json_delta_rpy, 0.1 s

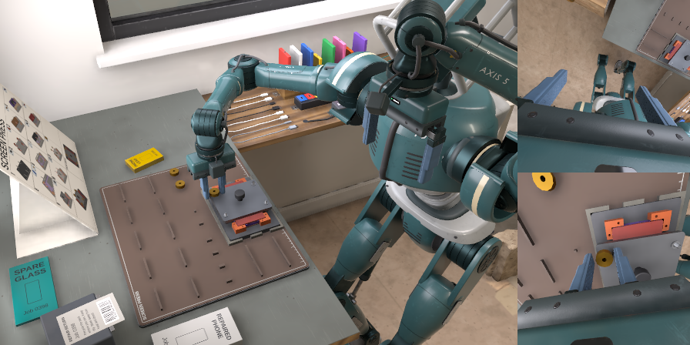R 436 -295 62, 0 0 -100, -99 12 0, 32. L 348 177 436, 0 0 -100, 0 -100 0, 110. Base. Camera 879 600 936, -42 -65 -64, -83 55 -2

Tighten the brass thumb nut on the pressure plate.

{"right": {"rotation": {"roll": 0.0, "pitch": -0.1, "yaw": 12.8}}}
